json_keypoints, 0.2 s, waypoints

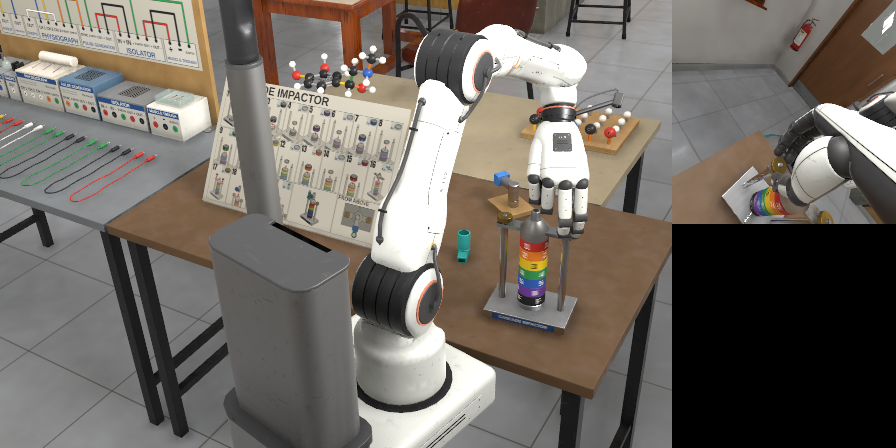R 522 -22 231, 0 -1 -100, -80 -60 0, 26, tips 20 44 176, 34 91 177, 9 90 177, -14 58 84, -31 58 75. Base. Camera -704 -715 1083, 57 63 -52, 71 -70 -7
{"arm": {"points": [521.7, -21.3, 351.0, 540.3, -8.4, 231.0, 503.5, -35.7, 231.1], "thumb": [19.7, 43.7, 175.7], "index": [33.9, 91.5, 177.5], "middle": [9.0, 90.1, 176.9], "ring": [-13.7, 58.0, 83.7], "little": [-30.8, 57.8, 75.4]}, "base": [0.0, 0.0, 0.000]}

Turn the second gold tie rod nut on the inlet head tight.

{"arm": {"points": [522.3, -21.8, 351.1, 539.0, -7.4, 231.1, 505.9, -37.5, 231.2], "thumb": [20.7, 45.2, 175.4], "index": [33.8, 91.1, 177.4], "middle": [9.0, 89.6, 176.8], "ring": [-13.9, 58.2, 83.3], "little": [-30.4, 57.8, 75.5]}, "base": [0.0, 0.1, 0.000]}
